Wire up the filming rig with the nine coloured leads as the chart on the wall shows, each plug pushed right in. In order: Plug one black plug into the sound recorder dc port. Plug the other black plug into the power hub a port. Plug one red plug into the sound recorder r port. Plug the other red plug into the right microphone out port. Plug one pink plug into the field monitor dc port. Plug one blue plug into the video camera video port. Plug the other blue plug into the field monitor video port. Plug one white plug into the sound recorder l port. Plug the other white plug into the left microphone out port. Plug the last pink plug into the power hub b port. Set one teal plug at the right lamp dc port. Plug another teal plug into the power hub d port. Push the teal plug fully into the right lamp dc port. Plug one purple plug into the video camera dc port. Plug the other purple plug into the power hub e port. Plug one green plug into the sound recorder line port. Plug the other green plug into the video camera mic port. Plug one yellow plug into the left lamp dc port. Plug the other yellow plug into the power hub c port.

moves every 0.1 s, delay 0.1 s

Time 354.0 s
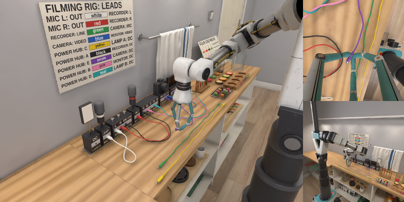C527 R533634448501600500555500416004t500483698i504501699m497501699e609537490

R498485508500505501500e507489505
R497477515499510502500e512484507
R496473521498514503500
R493479535498523506500
R489488547498532508500
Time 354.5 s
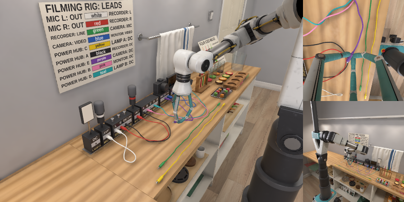C527 R531626454497600499543500410004t500483698i504501699m497501699e612532493

R488497557498540510500
R487501561499543511500
R487503562501544511500
R486504560502544511500
R487507554503539510500
